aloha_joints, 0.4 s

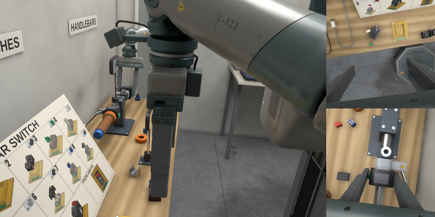R joints 104 52 -112 82 -67 74 -66, 668 -367 116, 0 25 -97, 100 1 0, 58. L joints 139 76 -113 121 113 -105 46, 417 435 298, 0 0 -100, 0 -100 0, 128. Torso joints 708. Base. Camera 393 817 553, 8 -92 -39, -99 -11 6
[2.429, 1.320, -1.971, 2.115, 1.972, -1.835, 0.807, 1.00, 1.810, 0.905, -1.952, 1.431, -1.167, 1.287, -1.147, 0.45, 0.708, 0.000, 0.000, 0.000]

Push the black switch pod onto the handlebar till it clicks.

[2.429, 1.320, -1.971, 2.116, 1.973, -1.835, 0.808, 1.00, 1.803, 0.906, -1.946, 1.412, -1.152, 1.298, -1.175, 0.57, 0.708, 0.000, 0.000, 0.000]
